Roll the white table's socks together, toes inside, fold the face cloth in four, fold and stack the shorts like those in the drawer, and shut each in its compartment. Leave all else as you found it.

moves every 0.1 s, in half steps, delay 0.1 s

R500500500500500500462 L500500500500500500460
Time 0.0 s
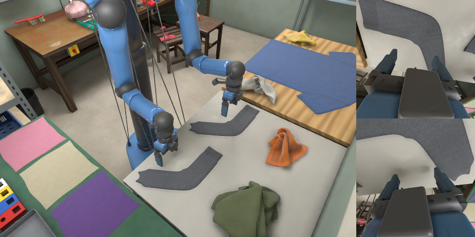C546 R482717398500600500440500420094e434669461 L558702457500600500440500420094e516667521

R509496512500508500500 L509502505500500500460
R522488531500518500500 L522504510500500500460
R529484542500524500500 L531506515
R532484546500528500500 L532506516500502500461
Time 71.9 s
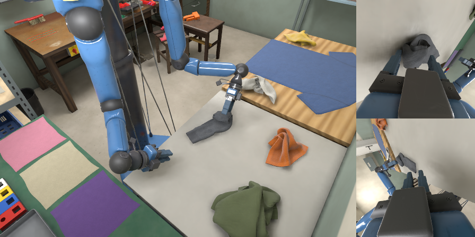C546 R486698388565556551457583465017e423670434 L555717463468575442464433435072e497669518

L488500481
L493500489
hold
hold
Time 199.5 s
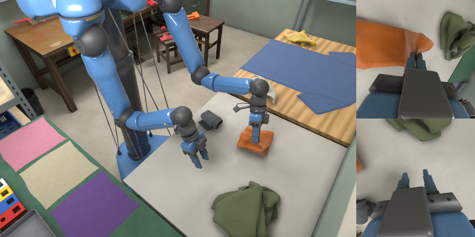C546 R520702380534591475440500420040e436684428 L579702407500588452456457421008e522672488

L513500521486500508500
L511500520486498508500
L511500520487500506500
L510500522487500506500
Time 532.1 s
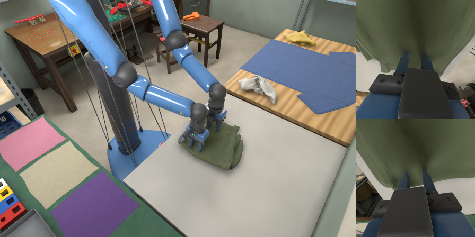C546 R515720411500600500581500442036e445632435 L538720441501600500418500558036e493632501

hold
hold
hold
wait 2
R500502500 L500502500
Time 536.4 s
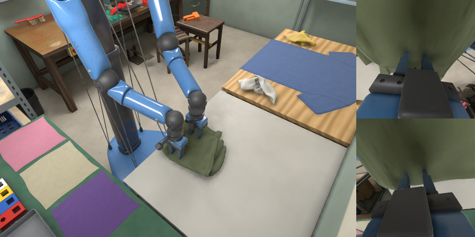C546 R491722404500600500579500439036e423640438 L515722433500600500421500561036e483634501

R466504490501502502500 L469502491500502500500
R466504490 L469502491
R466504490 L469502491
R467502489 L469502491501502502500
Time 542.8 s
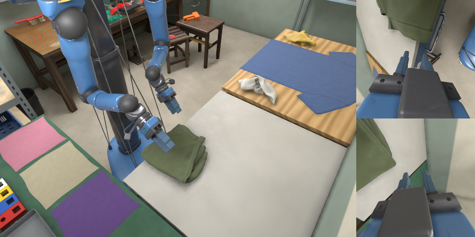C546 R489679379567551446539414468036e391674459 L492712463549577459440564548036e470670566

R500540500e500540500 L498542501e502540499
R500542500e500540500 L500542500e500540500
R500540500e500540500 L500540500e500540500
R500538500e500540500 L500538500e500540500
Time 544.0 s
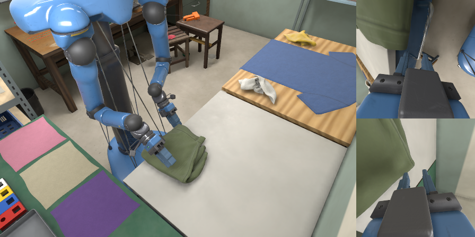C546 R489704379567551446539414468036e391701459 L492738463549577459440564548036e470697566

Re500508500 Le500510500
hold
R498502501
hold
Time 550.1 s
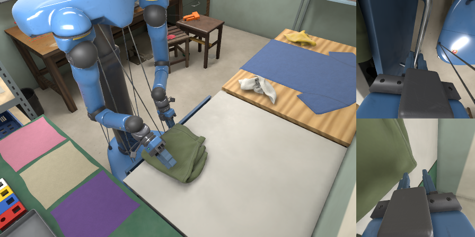C546 R489706379567551446540414468036e391704458 L484751470527594478427534559012e468701563

hold
L481506514
L484506512
hold
hold
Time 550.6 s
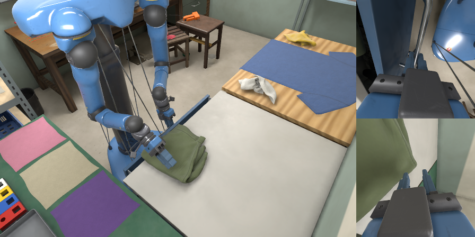C546 R489706379567551446540414468036e391704458 L482751472522596482425529560012e467701562

hold
B497500500
B489501500
B478501500
B467501500
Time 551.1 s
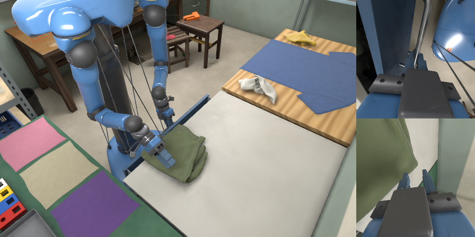C546 R488707381567551446540414468036e390704460 L481751473522596482425529560012e466701563

B457502499
B449503499
B443503499
B439503500
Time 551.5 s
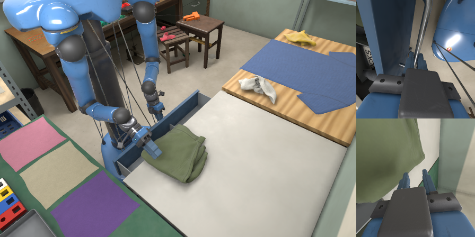C546 R471706394567551446540414468036e376704471 L464751486522596482425529560012e452701574

B437503499
B436503499
B436503499
B439503500
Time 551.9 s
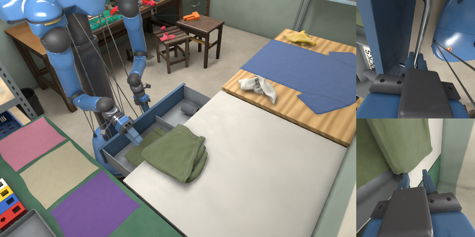C546 R449706412567551446540414468036e354704489 L442751504522596482425529560012e430701592

B444503499
B450503499
B458503500
B467502500
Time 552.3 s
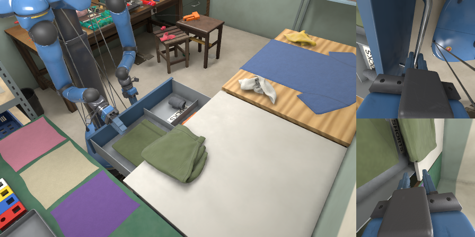C546 R429706427567551446539414468036e334704505 L423751520522596482425529560012e410701609

B477501500
B487500500
hold
hold
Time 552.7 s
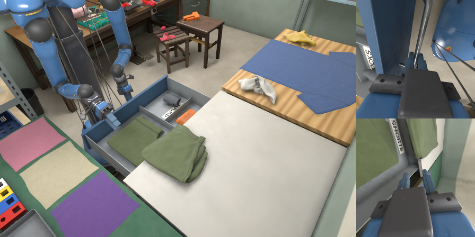C546 R422706433567551446539414468036e325704512 L416751526522596482425529560012e402701616

hold
L488506504504502505500
hold
hold
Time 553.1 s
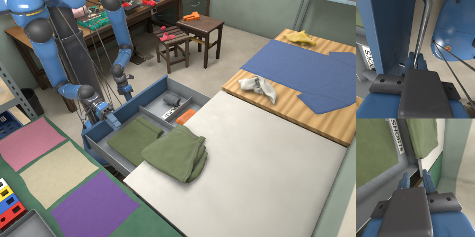C546 R423706433567551446539414468036e325704512 L416751526522596483425528560012e402701616

hold
L497500500500500500500
hold
hold
L497500500
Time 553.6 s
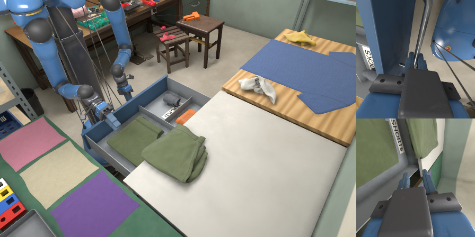C546 R422706433567551446539414468036e325704512 L416751526522596483425528560012e401701616

L500500500
hold
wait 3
L500500500500500500524
L498500501
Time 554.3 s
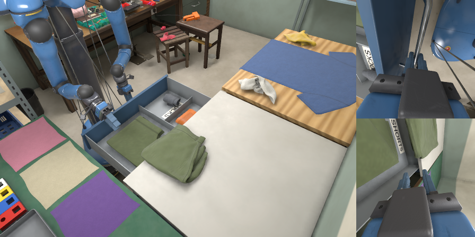C546 R422706433567551446539414468036e325704512 L416751526522596483425528560012e401701616

hold
hold
hold
hold
hold
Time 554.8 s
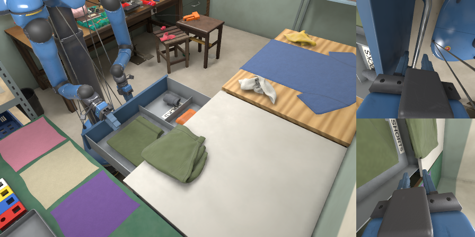C546 R422706433567551446539414468036e325704512 L416751526522596483425528560036e402701616

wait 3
L498498501
hold
L498486501
L496460501499500498500
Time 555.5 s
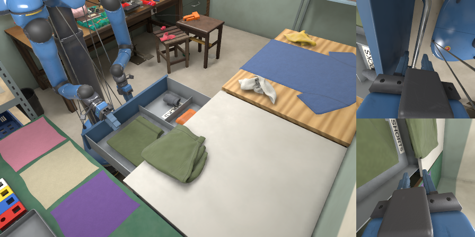C546 R422706433567551446539414468036e325704512 L415750526522596483425528560036e402701616

L494442502
L495440504499500498500
L498440501498500497500
L502440499496500495500
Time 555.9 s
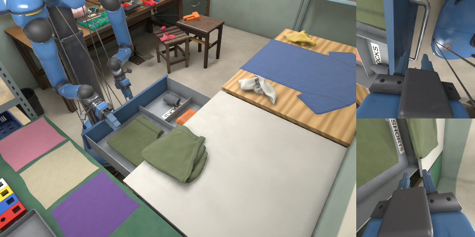C546 R422706433567551446539414468036e325704512 L414738527523596482426530560036e403701615

L505442496496500495500
L506442495496500495500
L505454496498500497500
L500480497
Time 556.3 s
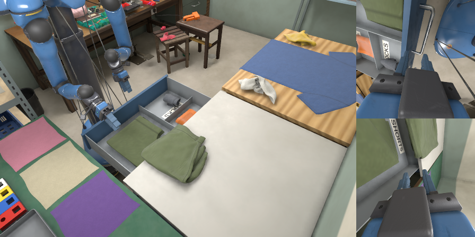C546 R422706433567551446539414468036e325704512 L415725526526594479427534559036e403702612

L499496498
hold
L501500502
R503500498499500498540 L512498489498500497540
R512502493498500497540 L525492467493500490540
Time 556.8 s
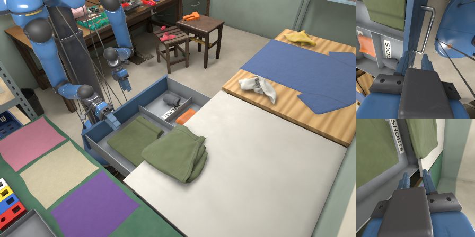C546 R422706433567551446539414468036e325704512 L415724526526594479427534559036e403703611

R517504490496500495540 L534488452490500487540
R518504487495500494540 L539486449490500487540
R518504487495500494540 L539488449489500486540
R518506487495500494527 L535490447486500485536
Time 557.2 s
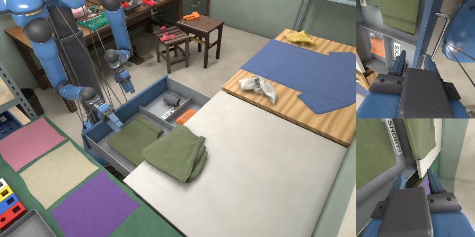C546 R425707431569547444536412470067e326704511 L422722517534590473430543557058e402704604

R516508488494500495500 L533490443485500484500
R516510488494500495500 L530490443486500481500
R518512487495500494500 L530492443486500481500
R518510487495500494500 L531492445485500484500
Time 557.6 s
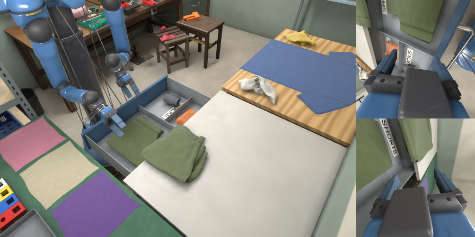C546 R429708428571541442532409474094e328705510 L430720504545582464436557551094e402705598

R518510487495500494500 L534494442484500482500
R517512490495500494500 L535498437484502482500
R517514490495500494500 L536500434484502482500
R516516488495500494500 L536500434483500480500
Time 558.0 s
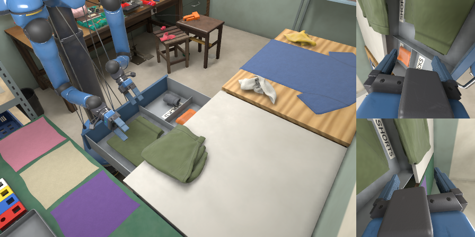C546 R433711425573535441527407478094e329705509 L438719491555570455445571544094e402705592

R516516488496500495500 L537500435485500479500
R516514488496500495500 L536500434485500479500
R519514489495500494500 L536502434484500482500
R519516489495500494500 L537502435484500482500
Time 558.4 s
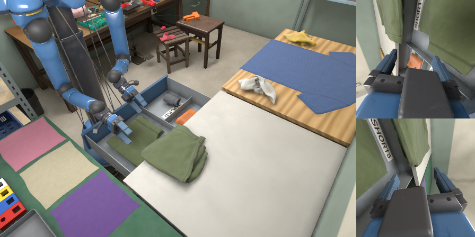C546 R437715422574530440523405481094e331705507 L446719476565555448457583535094e402705584

R519516489494500495500 L541504435483500480500
R520518487494500495500 L544508432483500480500
R520520487495500494500 L549512432484500482500
R520520487495500494500 L552514432484500482500
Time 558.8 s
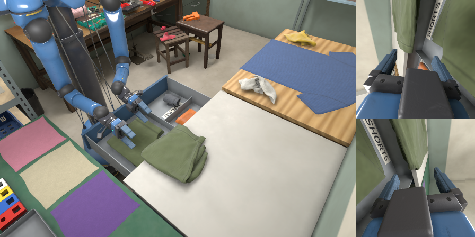C546 R442718419575524439519403485094e334705504 L455720461572538442470592524094e404704574

R522518486495500494500 L550514433486502481500
R522520486496500495500 L550514433486502481500
R517516490498500497500 L539512449488500487500
L518506477
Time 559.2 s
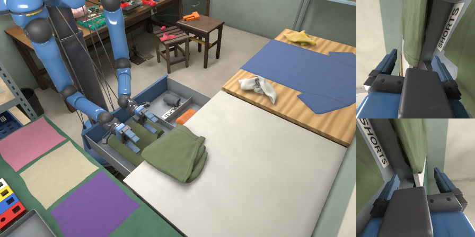C546 R447723416576518438514402488094e339705501 L466723446576520438485598514094e407701560

hold
R500496503
hold
hold
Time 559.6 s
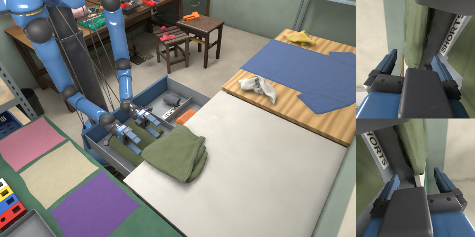C546 R448724416576518438514402489094e339705500 L469724443577517438487599511094e408699556

R500500497 L502502496500502500500
R504502495 L504502495
R505502494 L504502492500502500500
R505502494 L506502491500504500500
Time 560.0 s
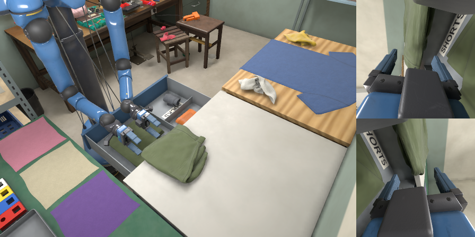C546 R448724415576518438514402489094e340705500 L469724442576517437487599511094e409699556

R505504494 L506504491500504500500
R505504494 L506506491500504500500
R505504494 L506504491500504500500
R505504494 L504502492500504500500
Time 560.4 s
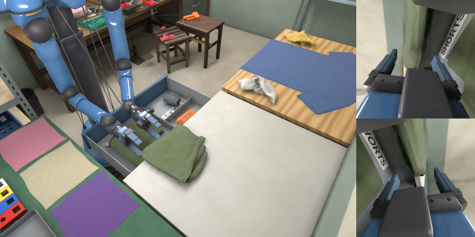C546 R449725414576518438514402489094e342705499 L470725440574517435487599511094e410699554

R508502494499498498500 L504504492500504500500
R508502494 L506504491500504500500
R505504494 L504502489500504500500
R505504494 L506504491500504500500
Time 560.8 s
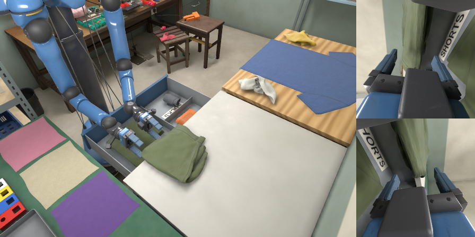C546 R451726412577517438513401489094e343705497 L471726438572517433488599512094e411698553

R505502494 L504504492500504500500
R505502494 L504504492500504500500
R506502495 L504504492500504500500
R508502494 L506500491
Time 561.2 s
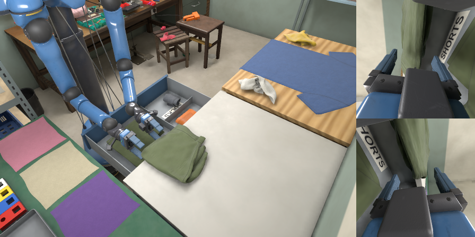C546 R452727411577517438513401489094e345705496 L472727436570517431488599512094e412697552

R508500494 L508498491
R508498494 L510500493
R510498493 L508500494
R510500493 L508500494
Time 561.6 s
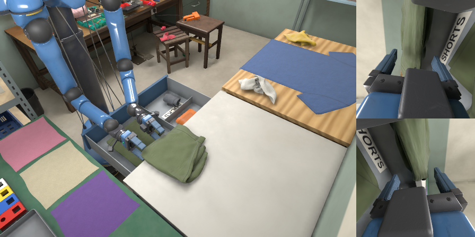C546 R454727409577517438513401489094e347705495 L474727434570517430488599512094e413696549

R508500494 L508500494
R508500494 L510498493
R510498493 L508500494
R510498493 L508500494
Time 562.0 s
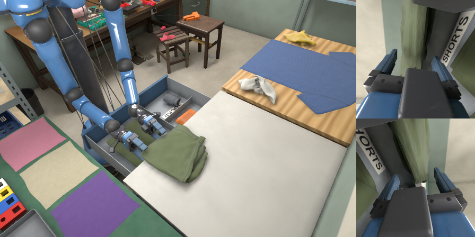C546 R456727408577517439513401489094e349704493 L476727432570517430488599512094e414695547

R508500494 L510498493
R508500494 L510498493
R508498494 L508500494
R508498494 L508500494
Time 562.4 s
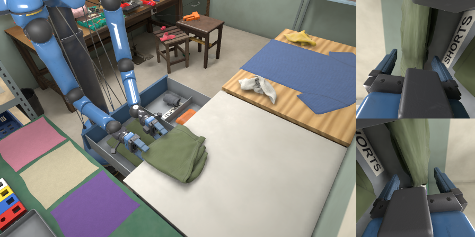C546 R458727406577517439513401489094e351704491 L478727431570517430488599512094e415694545

R508500494 L508500494
R508500494 L508498494
R510500493 L508500494
R510498493 L510500493
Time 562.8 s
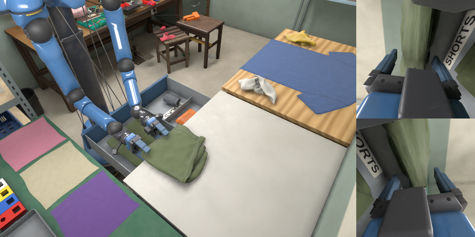C546 R460727405577517439513401489094e353703490 L480727430570517430488599512094e416692543

R508500494 L510498493
R508500494 L508498494
R508498494 L508500494
R509498496 L508500494
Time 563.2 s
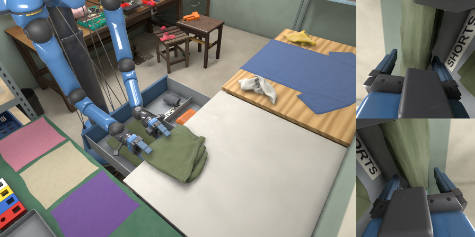C546 R462727403577517439513401489094e355703488 L482727428569517430488599512094e418691541

R511500494 L508498494
R510500493 L510500493
R508500494 L508500494
L505500496
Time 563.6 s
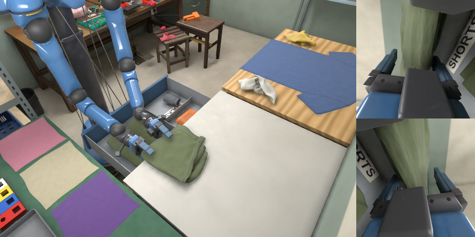C546 R464727402577517439513401489094e357702487 L484727426570517430488599512094e419689538

hold
hold
hold
R500496500 L498496501
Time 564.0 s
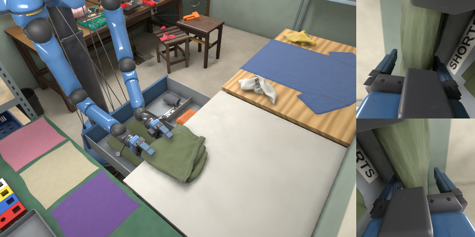C546 R465727402577517439513401489094e358702486 L485727426570517430488599512094e420688537

R500492500 L500492500
R500488500 L500488500
R500488503 L498488501
R500488503 L498488501
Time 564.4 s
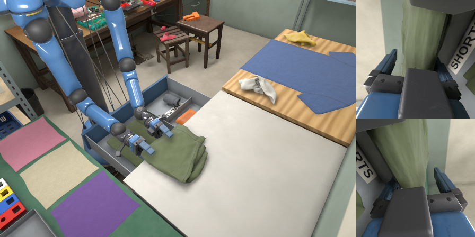C546 R465725402577517438513401489094e357702486 L485725426570517430488599512094e419688538

R501488502498502501500 L500488500
R501488502 L500488500
R500490503 L498490501
R495492504 L495494504
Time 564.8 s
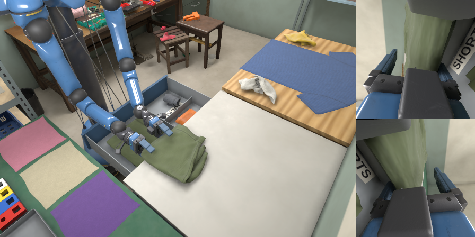C546 R465723402576517438514401490094e357702487 L484723426570517430488599512094e419689539

R492496506 L492494506
R490498507 L492496509
R490496507 L492496509
R490496507 L490496507
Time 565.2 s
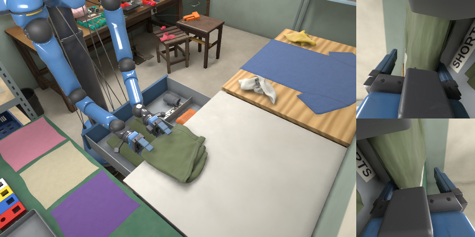C546 R463722403576517438514401490094e356703488 L483722427569517430488599512094e418691541

R492496506 L490496507
R492496506 L492496506
R490498507 L492498506
R490498507 L490496507
